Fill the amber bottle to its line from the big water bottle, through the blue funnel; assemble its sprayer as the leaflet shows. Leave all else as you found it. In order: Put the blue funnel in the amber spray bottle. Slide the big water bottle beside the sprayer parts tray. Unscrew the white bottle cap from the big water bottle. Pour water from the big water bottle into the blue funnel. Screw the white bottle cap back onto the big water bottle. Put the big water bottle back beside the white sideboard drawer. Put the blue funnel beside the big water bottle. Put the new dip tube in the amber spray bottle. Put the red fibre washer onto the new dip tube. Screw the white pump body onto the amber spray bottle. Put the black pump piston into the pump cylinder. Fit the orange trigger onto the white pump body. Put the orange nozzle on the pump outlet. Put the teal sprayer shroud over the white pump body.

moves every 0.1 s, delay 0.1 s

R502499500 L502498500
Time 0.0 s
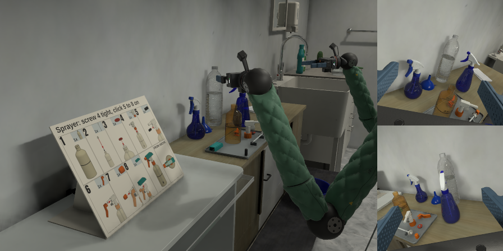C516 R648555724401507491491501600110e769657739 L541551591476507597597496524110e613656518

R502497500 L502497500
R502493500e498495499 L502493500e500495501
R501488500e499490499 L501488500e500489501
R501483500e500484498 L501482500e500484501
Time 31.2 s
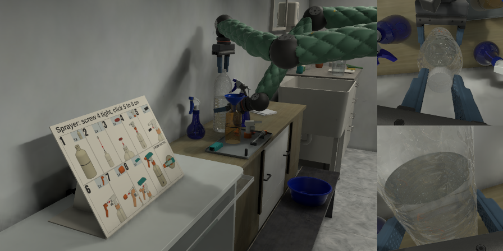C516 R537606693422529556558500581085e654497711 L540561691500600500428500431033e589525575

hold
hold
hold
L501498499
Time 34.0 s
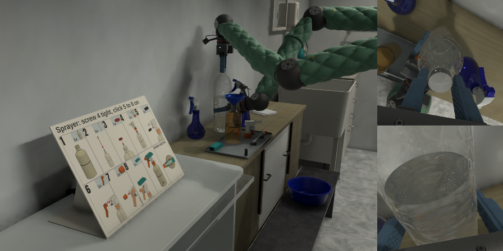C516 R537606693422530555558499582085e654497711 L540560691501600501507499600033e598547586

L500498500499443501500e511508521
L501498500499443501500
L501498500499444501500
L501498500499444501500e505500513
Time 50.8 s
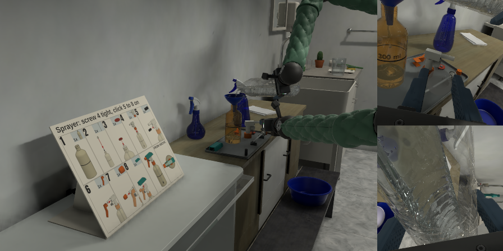C516 R597576669490544589488410543085e654465698 L581604627480517597598500520032e628556459

hold
hold
R502496500
hold
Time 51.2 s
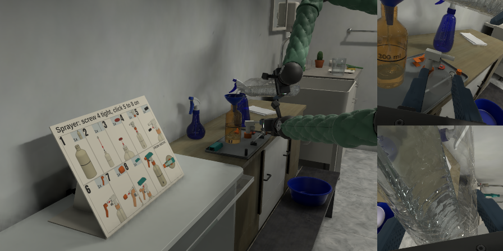C516 R597576669490544589488410543085e654465698 L581604627480517597598500520032e628556459

hold
hold
R502496500501500500500
hold
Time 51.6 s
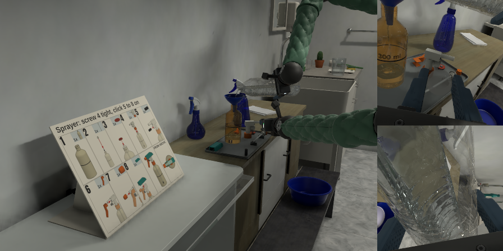C516 R597576670490544589488410542085e654465698 L581604627480517597598500520032e628556459

R501496500500500500500
hold
R502496500
hold
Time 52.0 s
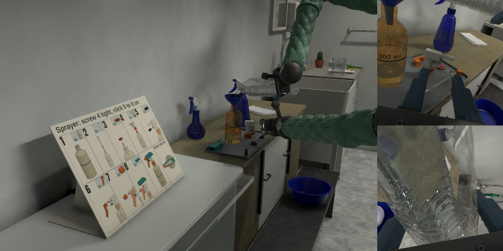C516 R597575670490544589487410543085e655465698 L581604627480517597598500520032e628556459

hold
hold
hold
hold
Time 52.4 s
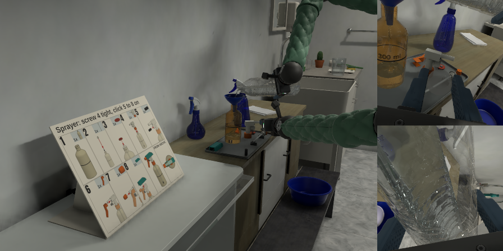C516 R597575670490544589487410542085e655465698 L581604627480517597598500520032e628556459

hold
R502496500501500500500
hold
hold
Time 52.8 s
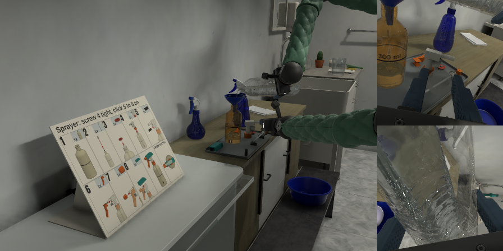C516 R597575670490543590487410542085e654465698 L581604627480517597598500520032e628556459

hold
R501496500
R501496500500500500500
hold
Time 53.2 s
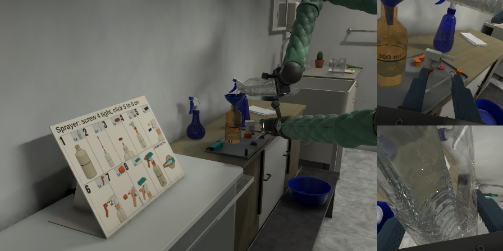C516 R597575670491543590487410542085e654465698 L581604627480517597598500520032e628556459

hold
hold
R502496499
hold
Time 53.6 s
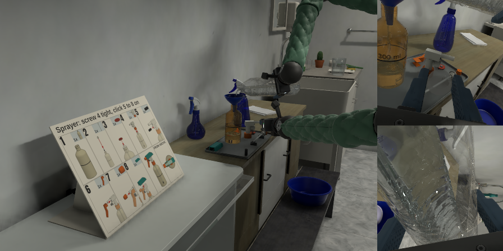C516 R597575669491543590486410542085e654465698 L581604627480517597598500520032e628556459

hold
hold
hold
hold
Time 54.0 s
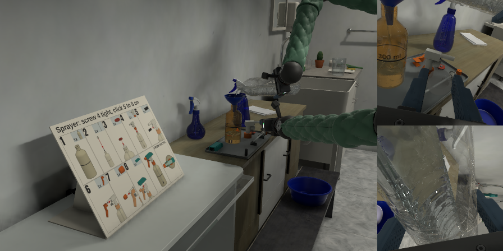C516 R597575669491543590486410542085e654465698 L581604627480517597598500520032e628556459

hold
hold
hold
hold
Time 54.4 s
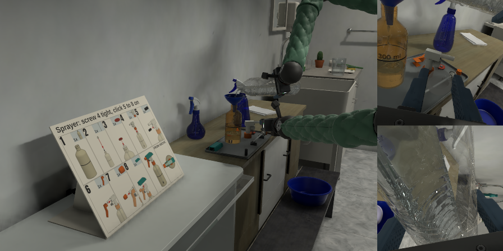C516 R597575669491543590486410542085e654465698 L581604627480517597598500520032e628556459

R502496500
R502496500500500500500
hold
hold
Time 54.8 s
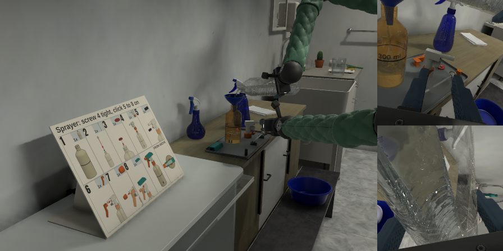C516 R597575669491543590486410542085e655465698 L581604627480517597598500520032e628556459

R501496500501500500500
hold
hold
hold
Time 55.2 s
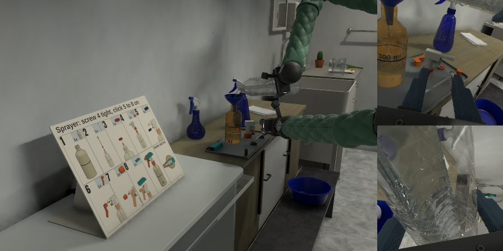C516 R597574669491543590485410541085e654465698 L581604627480517597598500520032e628556459

hold
hold
hold
hold
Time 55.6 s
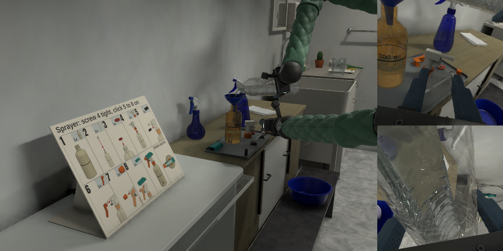C516 R597574669491543590485410541085e654465698 L581604627480517597598500520032e628556459

hold
hold
hold
R502496500
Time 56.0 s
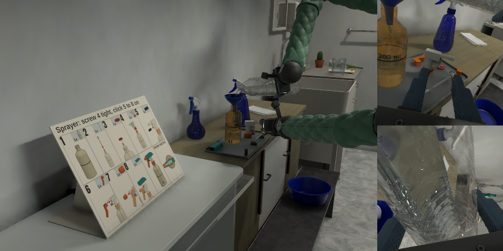C516 R597574669491543590486410541085e654465698 L581604627480517597598500520032e628556459

hold
hold
R502497500500500500500
hold
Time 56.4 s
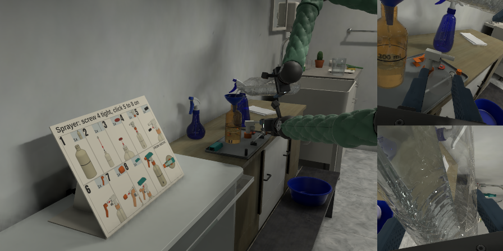C516 R597574669491543590485410541085e655464698 L581604627480517597598500520032e628556459

R501496500
hold
hold
R502497500
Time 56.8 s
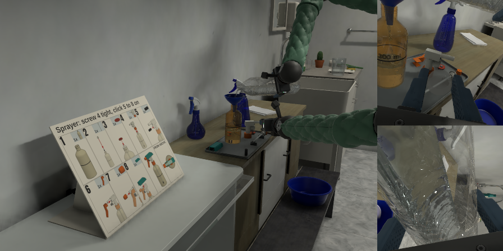C516 R597574669491543590485410541085e655464698 L581604627480517597598500520032e628556459

hold
hold
hold
hold
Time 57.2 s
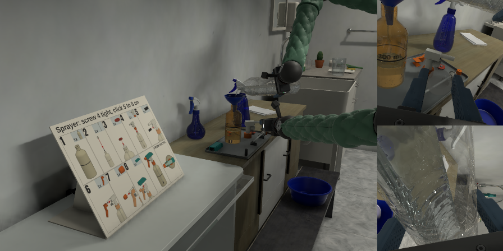C516 R597574669491543590485410541085e655464698 L581604627480517597598500520032e628556459

hold
hold
hold
R502496500
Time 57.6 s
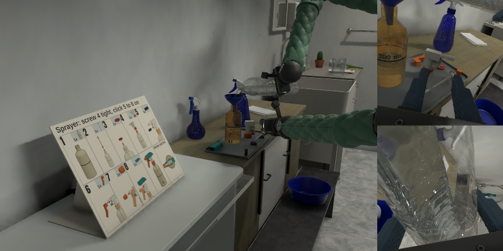C516 R597574669491543590485410541085e655464698 L581604627480517597598500520032e628556459

R502496500501500500500
hold
hold
R501496500500500500500
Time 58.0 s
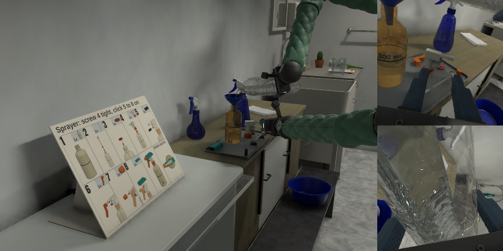C516 R597574669492542590485410541085e654464698 L581604627480517597598500520032e628556459

Re497503495
hold
hold
hold
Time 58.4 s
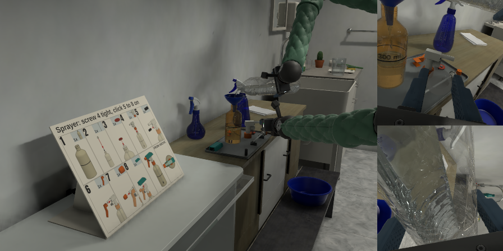C516 R597573669492542590484410541085e654464697 L581604627480517597598500520032e628556459

hold
hold
hold
hold
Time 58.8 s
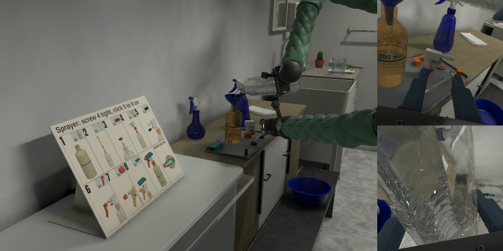C516 R597574669492542590484410541085e654464697 L581604627480517597598500520032e628556459

hold
hold
hold
hold
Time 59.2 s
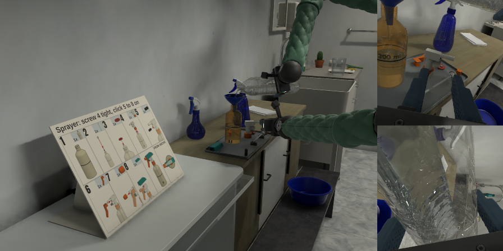C516 R597573669492542590484410541085e654464697 L581604627480517597598500520032e628556459

hold
hold
hold
hold
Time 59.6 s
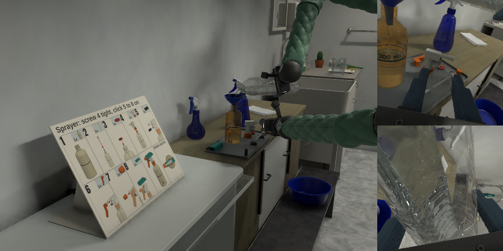C516 R597573670492542590484410541085e654464697 L581604627480517597598500520032e628556459

hold
hold
hold
hold
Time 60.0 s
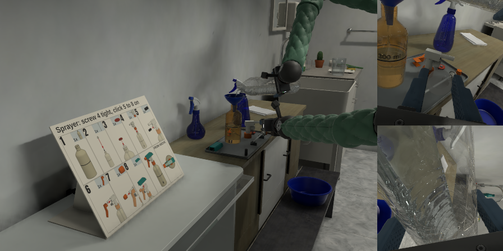C516 R597573669492542590484410541085e654464697 L581604627480517597598500520032e628556459

hold
hold
hold
hold
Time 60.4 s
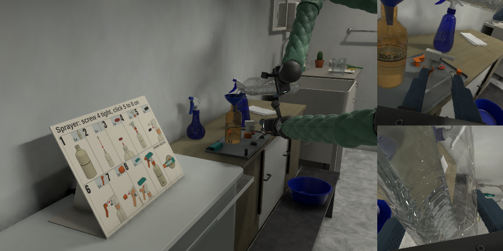C516 R597573669492542590484410541085e654464697 L581604627480517597598500520032e628556459

R502498500500500501500
R502502500499500504500
R502507500497500506500
R501511500497500508500
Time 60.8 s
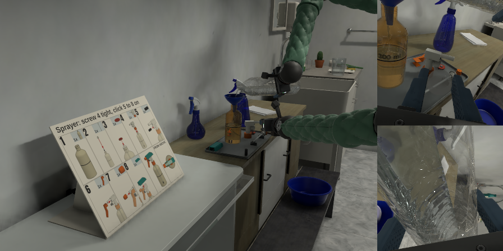C516 R597575669490544589488410543085e654465698 L581604627480517597598500520032e628556459

R501511500497500508500
R501511499497500508500
R500508499496500508500
R500507499497500507500
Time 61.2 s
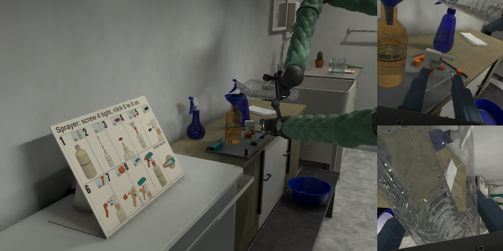C516 R596580669485546587497411546085e654468700 L581604627480517597598500520032e628556459

R499506499497500507500
R500504499
R501499500
R502497500
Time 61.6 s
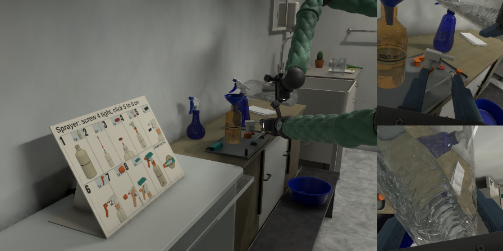C516 R596584669482548586504413550084e654470701 L581604627480517597598500520032e628556459

hold
hold
hold
hold
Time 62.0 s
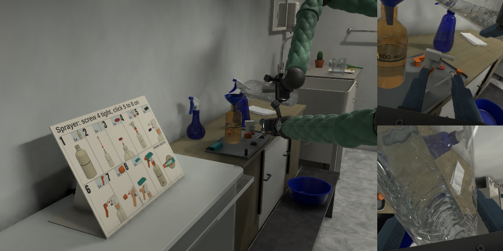C516 R596583669482548586504413550084e654470701 L581604627480517597598500520032e628556459

hold
hold
hold
hold
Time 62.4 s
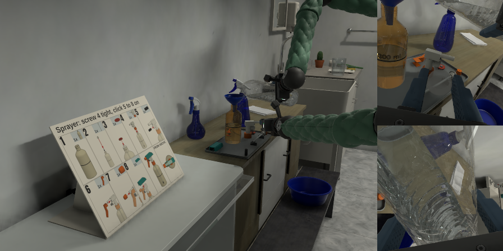C516 R596583669482548586504413550084e654470701 L581604627480517597598500520032e628556459

R501500501500500502500
R501503501498500505500
R501505501498500506500
R500504500498500506500
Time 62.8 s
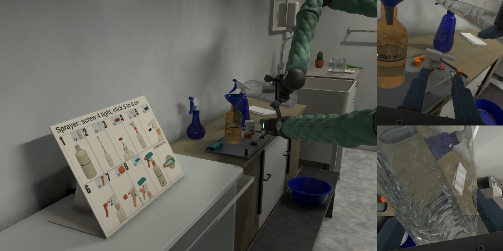C516 R595585669479549585509415552084e654472703 L581604627480517597598500520032e628556459

R501504499497500507500
R501503500496500509500
R500503502496500510500
R496503504495500511500e500508504 L502496501499499499500
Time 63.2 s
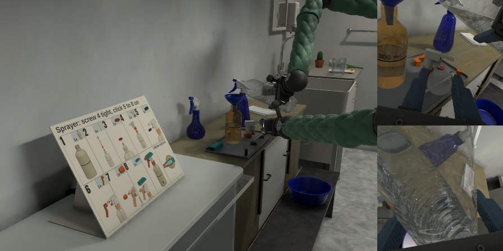C516 R595588669473550582518419556084e655473705 L581604627480517597598500520032e628556459

R487503507494499512500e501509506 L502485503497497491500
R477502510493499514500e502511509 L502470506496494481500
R470502513493499516500e502513510 L500454508493490472500
R466501515492498517500e502515511 L499444508492488465500
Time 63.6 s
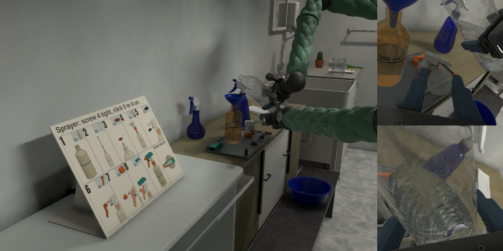C516 R587590672463552577533430563084e657475709 L580596628479525594595484526032e628555458

R464501516492498517500e502516511 L499439508491486463500
R463500516492498517500e502519511 L498438507491484463500
R463501516492498517500e501521509 L498438507491482463500
R464500515492498517500e501521508 L497438506491480464500
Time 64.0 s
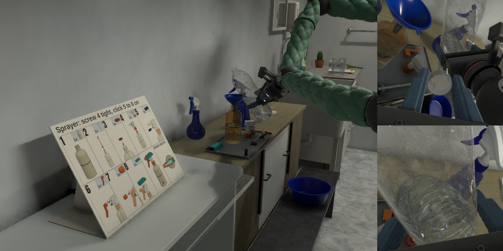C516 R570593680446548569548451572084e659482717 L579569631479551584563441551032e621550463

R464499515492498517500e500522507 L497439508490478466500e467490536
R464500515492499517500e500525506 L496444511489476467500e463489545
R464499516492498517500e500525505 L491453518489475469500
R465500516491498517500e500528505 L487464525489473471500
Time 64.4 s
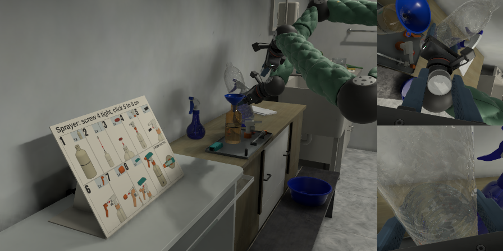C516 R554594686434541562556473578084e660489721 L576548635483571568511432573032e607545480

R464499517492498518500e499528502 L480476535489470472500
R467500515492499517500 L475488543489469474500
R473505511494499514500 L472497548488468476500
R482511508496499509500e495530492 L470499549488467479500e483498552
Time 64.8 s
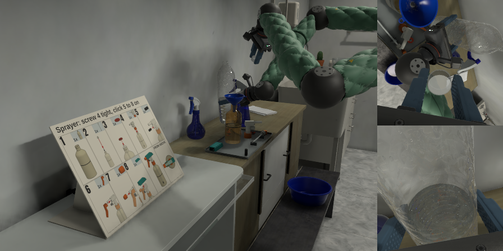C516 R540596692424531557559496581084e661500723 L566541652488587549455452575032e594542511

R492512503498499505500e493522489 L470500550487465482500e481487586
R499509500e494514489 L469500551485464483500
R502508499e493513488 L471503554484463485500
R501507501e494512489 L470505551485462487500
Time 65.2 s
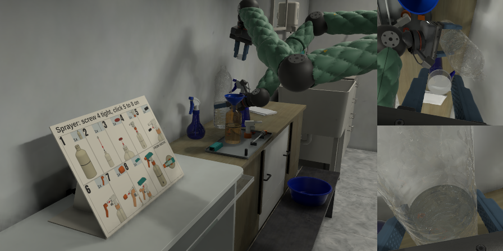C516 R537602693422529556558500581084e660503721 L553542672493596526415481548032e587535545

R501509500 L472513548485462489500
R502509499e494514489 L475522542486463491500
R502503499500500501500e494509489 L481524531488470495500
R501498499e497507493 L489520518492480498500
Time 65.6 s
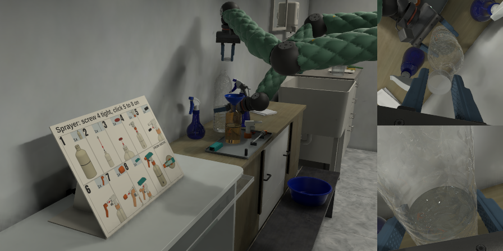C516 R537606693422529556558500581084e658505718 L543549690499600503400499503032e589529574

L495511507496489500500
L499505501
hold
hold
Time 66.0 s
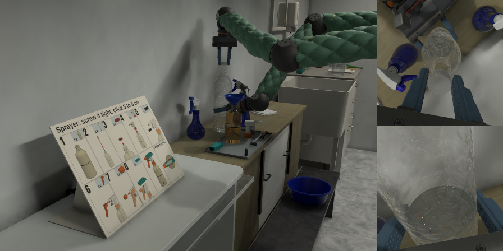C516 R537606693422529556558500581084e658505718 L541552691499600500400499494032e590529578

hold
hold
L501499501
L501499501
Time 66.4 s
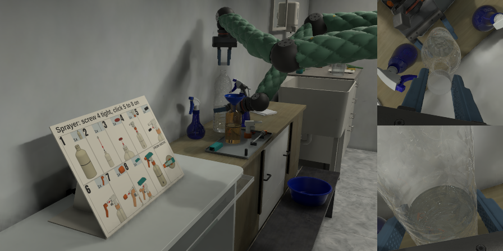C516 R537606693422529556558500581084e658505718 L541553692499600500400499494032e590529578

L501499501
hold
hold
hold
